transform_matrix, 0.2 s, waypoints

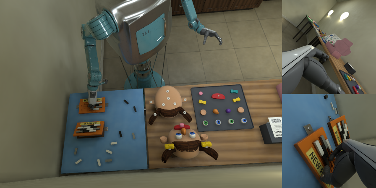R 87 -513 14, -26 -38 -89, 82 -58 1, 9, tips 18 30 107, 18 63 108, 6 44 71. L 302 410 79, 77 -63 0, -63 -77 2, 96, tips 15 12 123, 21 -106 124, 4 -106 125. Base. Camera 648 -445 1114, -33 20 -92, 63 77 -6
right matrix: 0.514 0.818 -0.258 0.087 0.722 -0.575 -0.384 -0.513 -0.462 0.011 -0.887 0.014; gripper: 0.009; thumb: 0.018 0.030 0.107; index: 0.018 0.063 0.108; middle: 0.006 0.044 0.071
left matrix: 0.016 -0.633 0.774 0.302 0.012 -0.774 -0.633 0.410 1.000 0.020 -0.004 0.079; gripper: 0.096; thumb: 0.015 0.012 0.123; index: 0.021 -0.106 0.124; middle: 0.004 -0.106 0.125
base: 0.000 0.000 0.000

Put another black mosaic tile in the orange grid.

right matrix: 0.514 0.818 -0.257 0.087 0.722 -0.575 -0.384 -0.513 -0.462 0.012 -0.887 0.018; gripper: 0.010; index: 0.017 0.064 0.108; middle: 0.006 0.044 0.072
